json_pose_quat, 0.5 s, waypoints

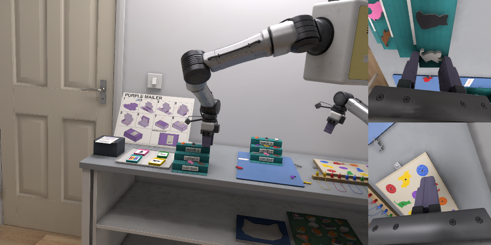R 307 -327 936, 23 15 -96, 53 -85 -1, 0. L 446 306 868, -1 1 -100, 70 -72 -1, 36. Base. Camera -807 1117 1250, 86 -47 -19, -46 -88 7
{"right": {"position": [0.307, -0.327, 0.936], "rotation": [0.041, -0.953, -0.270, -0.132], "gripper": 0.000}, "left": {"position": [0.446, 0.306, 0.868], "rotation": [0.005, -0.926, -0.376, 0.002], "gripper": 0.036}, "base": [0.000, 0.000, 0.000]}

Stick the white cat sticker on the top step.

{"right": {"gripper": 0.001}, "left": {"position": [0.447, 0.306, 0.864], "rotation": [0.005, -0.926, -0.377, 0.002], "gripper": 0.040}}
